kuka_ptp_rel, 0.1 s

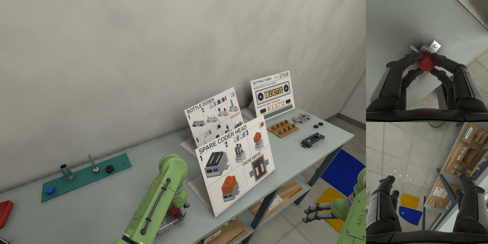R joints 40 -17 92 37 122 146 26, 402 -467 969, 0 0 -100, 57 82 0, 126, tips 18 -74 147, 18 74 147, -18 74 147, -18 -74 147. L joints -20 -26 96 32 45 -127 135, 460 61 913, 0 0 -100, -35 -94 0, 13, tips 19 14 147, 18 -15 146, -18 -14 147, -18 15 146. Torso joints 727. Base. Head 4 36. Camera 120 5 1590, 81 6 -59, 7 -100 0

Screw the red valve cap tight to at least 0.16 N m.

L: PTP_REL {A1 0.00, A2 0.27, A3 -1.02, A4 1.25, A5 0.50, A6 -0.85, A7 -8.32}
L: GRIP(4.5)
L: SET_index({index_x 0.0, index_y 1.0, index_z 0.0})
